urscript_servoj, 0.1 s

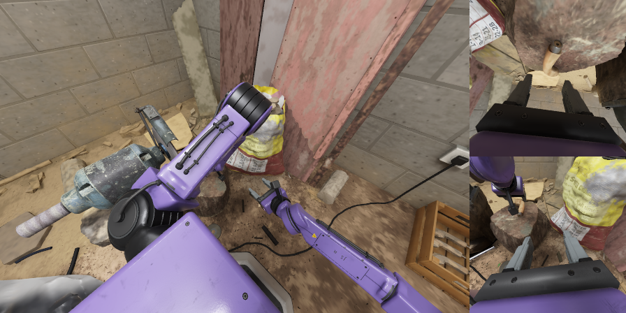R joints 62 14 86 100 18 31 18, 415 218 405, 28 85 -45, 96 -20 22, 60. L joints 116 -2 -27 120 38 22 23, 362 529 328, 11 65 -76, -99 16 0, 60. Torso joints 268. Camera 106 55 981, 47 46 -75, 70 -72 0
servoj([1.0844, 0.2507, 1.4930, 1.7528, 0.3142, 0.5337, 0.3170]) # right
rq_move(92) # right
servoj([2.0315, -0.0388, -0.4788, 2.0947, 0.6715, 0.3910, 0.3992]) # left
rq_move(91) # left
set_torso([0.268])

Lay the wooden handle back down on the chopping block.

halt
